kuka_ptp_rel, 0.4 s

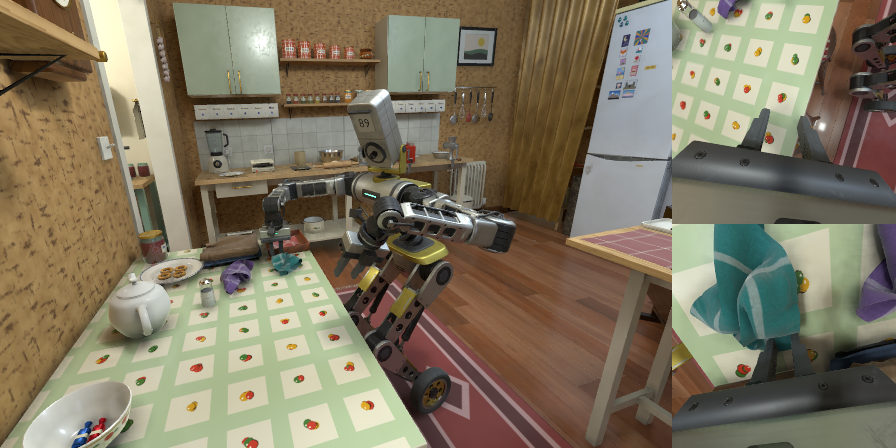R joints 85 34 -85 96 -94 93 -16, 460 -131 770, 0 0 -100, 98 -21 0, 21. L joints 74 83 -59 105 114 -80 -79, 421 333 891, 25 -49 -84, -93 11 -34, 40. Torso joints 237. Base. Camera 796 984 1268, -45 -84 -31, -87 48 -4

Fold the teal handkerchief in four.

R: PTP_REL {A1 0.02, A2 -0.16, A3 0.00, A4 -0.20, A5 -0.02, A6 -0.01, A7 -0.05}
R: GRIP(13.5)
